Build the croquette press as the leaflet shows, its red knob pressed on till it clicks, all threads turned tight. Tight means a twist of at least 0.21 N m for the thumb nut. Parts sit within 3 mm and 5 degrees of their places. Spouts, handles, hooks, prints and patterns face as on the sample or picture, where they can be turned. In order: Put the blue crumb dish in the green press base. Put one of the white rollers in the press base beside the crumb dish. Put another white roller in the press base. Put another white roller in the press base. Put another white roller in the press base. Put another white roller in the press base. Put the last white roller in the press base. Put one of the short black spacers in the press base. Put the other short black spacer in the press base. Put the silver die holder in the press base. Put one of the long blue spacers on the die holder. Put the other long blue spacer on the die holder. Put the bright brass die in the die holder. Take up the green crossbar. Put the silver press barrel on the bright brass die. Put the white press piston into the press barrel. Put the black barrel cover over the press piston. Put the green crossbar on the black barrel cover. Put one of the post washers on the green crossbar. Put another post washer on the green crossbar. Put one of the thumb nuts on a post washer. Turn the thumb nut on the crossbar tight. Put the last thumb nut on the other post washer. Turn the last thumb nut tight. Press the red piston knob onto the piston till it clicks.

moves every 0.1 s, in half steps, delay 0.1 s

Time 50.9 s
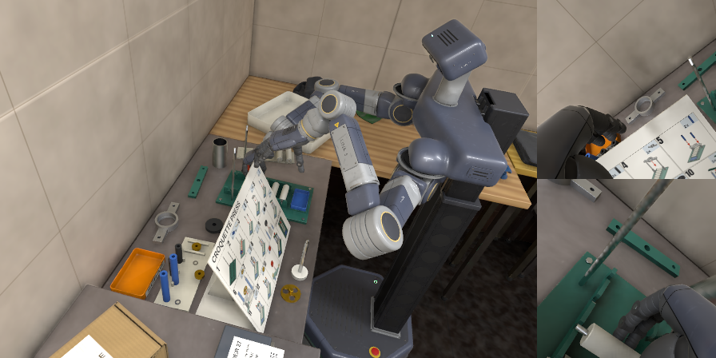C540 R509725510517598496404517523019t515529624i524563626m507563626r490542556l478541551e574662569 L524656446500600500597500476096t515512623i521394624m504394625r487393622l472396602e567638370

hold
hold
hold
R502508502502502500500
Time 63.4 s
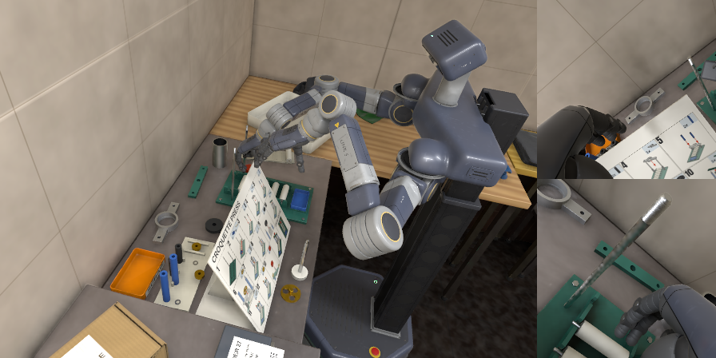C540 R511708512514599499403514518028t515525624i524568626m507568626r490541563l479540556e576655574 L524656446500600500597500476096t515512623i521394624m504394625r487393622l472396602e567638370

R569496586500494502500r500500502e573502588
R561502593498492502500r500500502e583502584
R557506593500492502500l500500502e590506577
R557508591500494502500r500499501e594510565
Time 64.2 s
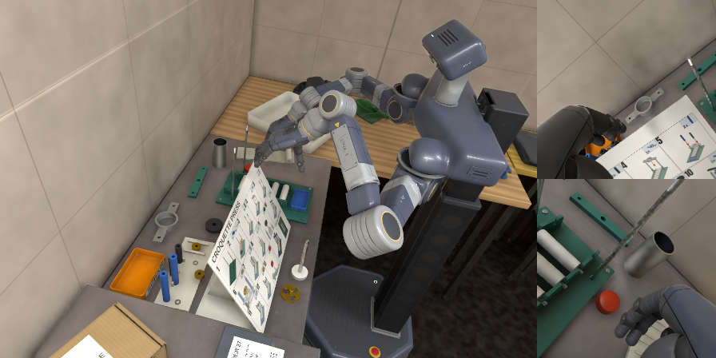C540 R536711550511599500401511508028t515525624i524568626m507569626r490540566l479539559e618659603 L524656447500600500597500476096t515512623i521394624m504394625r487393622l472396602e567638370

R551528589500494502500e607514518
R547536584500494502500e601518509
R535546562500496502500e570524498
R522552535500496502500e538524494
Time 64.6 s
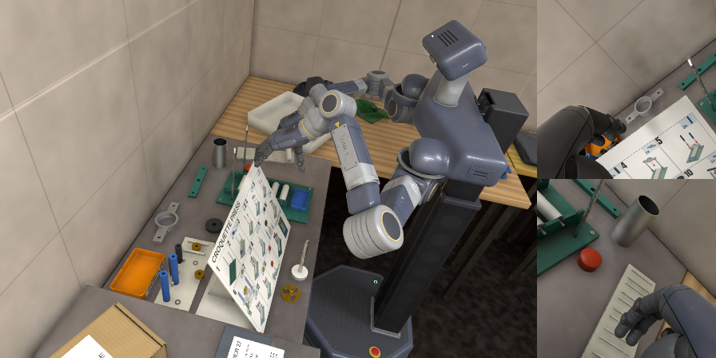C540 R546718569509600500400509504028t515525624i524568626m507569626r490540566l479539559e639663605 L524656447500600500597500476096t515512623i521394624m504394625r487393622l472396602e567638370

R509534514e518516497
R502510504
hold
hold
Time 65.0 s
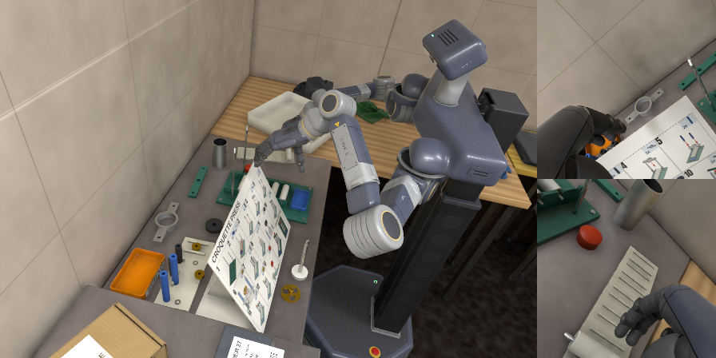C540 R548725572508600500400508502028t515525624i524568626m507569626r490540566l479539559e641665605 L524656447500600500597500476096t515512623i521394624m504394625r487393622l472396602e567638370

hold
R502498500
hold
R502498498
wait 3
R502516500
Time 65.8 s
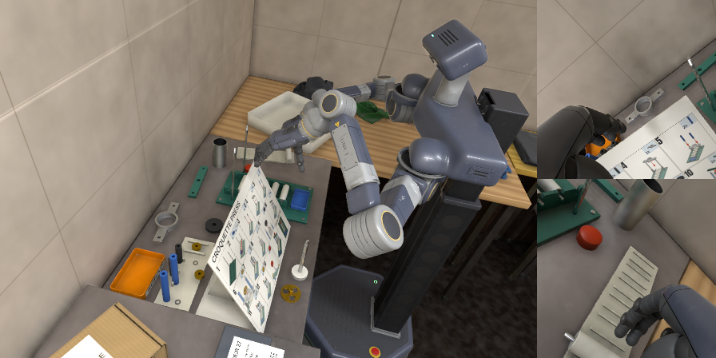C540 R548724572508600500400508502028t515525624i524568626m507569626r490540566l479539559e641665605 L524656447500600500597500476096t515512623i521394624m504394625r487393622l472396602e567638370

R502532500
R502536500
R502532498
R502526500
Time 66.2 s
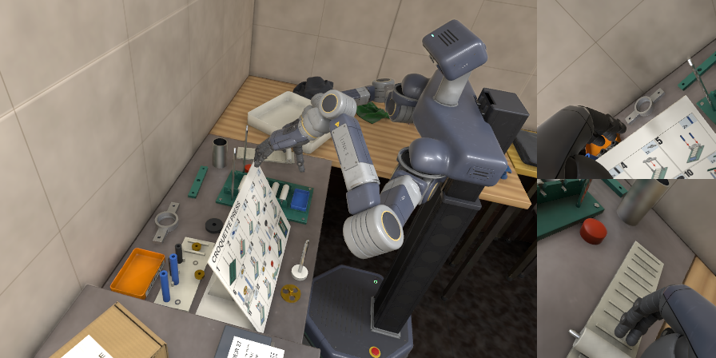C540 R548731572508600500400508502028t515525624i524568626m507569626r490540566l479539559e641669604 L524656447500600500597500476096t515512623i521394624m504394625r487393622l472396602e567638370

R502522498
R502514498
hold
hold
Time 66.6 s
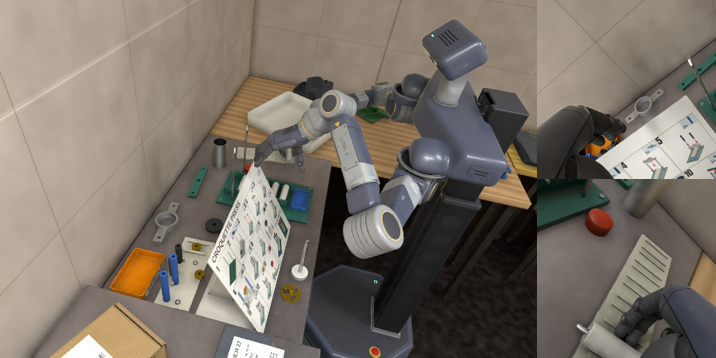C540 R548735571508600500400508502028t515525624i524568626m507569626r490540566l479539559e641671603 L524656447500600500597500476096t515512623i521394624m504394625r487393622l472396602e567638370

R502498500
Rt500504500i500495500m500495500
Rt500505500i500494500m500494500
Rt500505500i500494500m500494499
Rt500501500i500498500m500498499
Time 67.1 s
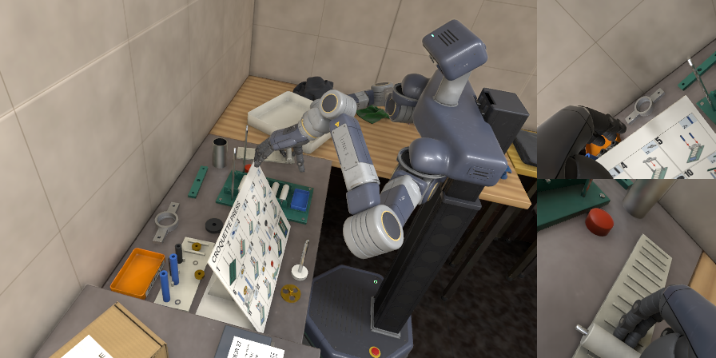C540 R548735571508600500400508502021t515528625i524563626m507564626r490540566l479539559e641671603 L524656447500600500597500476096t515512623i521394624m504394625r487393622l472396602e567638370

Rt501506499i499497499m500497499
Rt501512497i499495498m499495498r500500497l500500497
R502498500t502516495i499493497m499493497
R502488500r500500497
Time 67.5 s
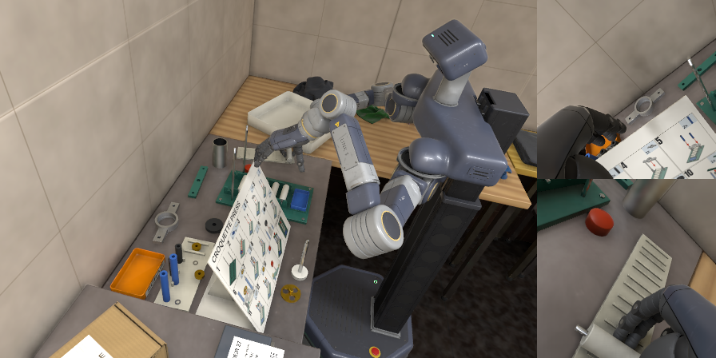C540 R548735571508600500400508502019t515529624i524563625m506563625r490540564l479539557e641671603 L524656447500600500597500476096t515512623i521394624m504394625r487393622l472396602e567638370

R502476500t501515496i499492498m500492497r500500497l501501498
R502472500l501501498e494482504
R502476498r500500497l501501498e496480506
R502486498r500500497l500500498
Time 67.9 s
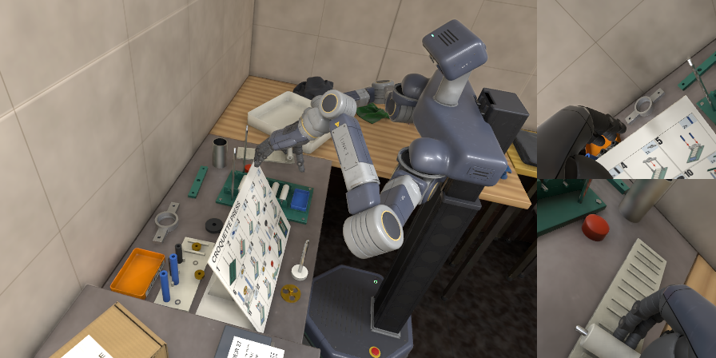C540 R548730572508600500400508502019t515529624i524563625m507563625r490540560l479540555e641668604 L524656447500600500597500476096t515512623i521394624m504394625r487393622l472396602e567638370

hold
Rr500501497l500500498
R502498500
R498494500
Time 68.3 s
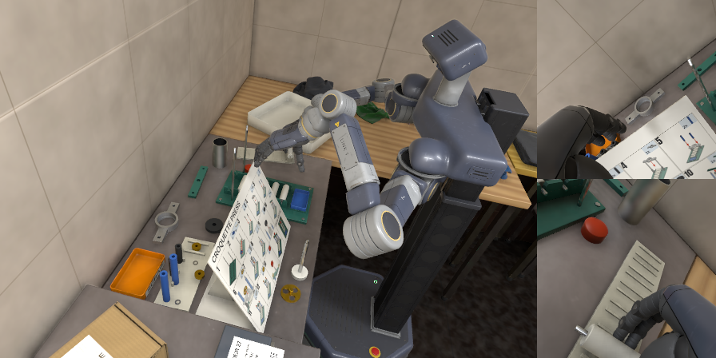C540 R548730571508600500400508502019t515529624i524563625m507563625r490541557l479540552e641667604 L524656447500600500597500476096t515512623i521394624m504394625r487393622l472396602e567638370

R488470497500502500500r500501499l500501499
R471448492500504500500
R447442481500504500500
R427446476500504500500r499502499e412472499
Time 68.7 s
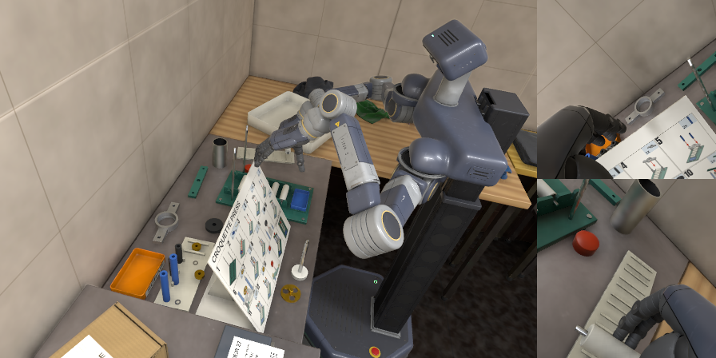C540 R541721570508600500400508505019t515529624i524563625m507563625r490542556l478541551e633664605 L524656447500600500597500476096t515512623i521394624m504394625r487393622l472396602e567638371

R416454471500504500500e403474491
R412458469500506500500e399476481
R412462467500506500500e400478473
R412466465500506500500e406480467
